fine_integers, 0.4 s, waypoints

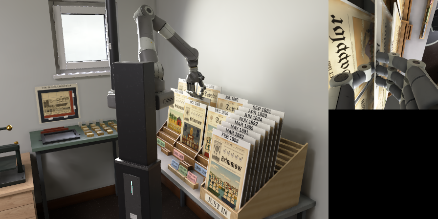R 485 -74 453, 12 -8 -99, -85 52 -14, 0, tips 0 -27 176, 30 -7 166, 0 -7 166, -30 -7 166. Base. Camera -1248 -909 820, 82 52 -23, 53 -85 -3
48522,-7367,45339,-15043,26786,-1907,0,0,-2662,17577,3034,-657,16646,0,-664,16639,-3034,-673,16617,0,0,0

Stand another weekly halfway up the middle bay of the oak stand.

48463,-7306,45255,-15047,26773,-1883,578,0,-4463,17477,3034,140,17244,0,134,17238,-3034,227,17218,-3,1,2
